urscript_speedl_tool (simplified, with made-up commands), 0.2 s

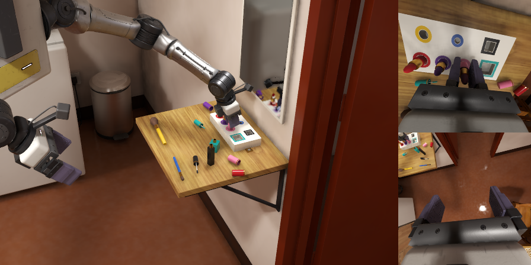R -270 697 866, 62 74 28, 37 4 -93, 94. L 131 1112 1615, 26 96 10, 39 -1 -92, 20. Base. Camera 2016, 0 58 81, 100 -1 0

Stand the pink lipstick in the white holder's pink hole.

right: speedl(in_tool([0.000, 0.000, 0.000, 0.00, 0.00, 0.00]), a=5)
right: rq_move(0)
left: speedl(in_tool([-0.013, 0.000, 0.043, 0.00, 0.00, 0.00]), a=5)
left: rq_move(210)
set_base([0.000, 0.000, 0.00])
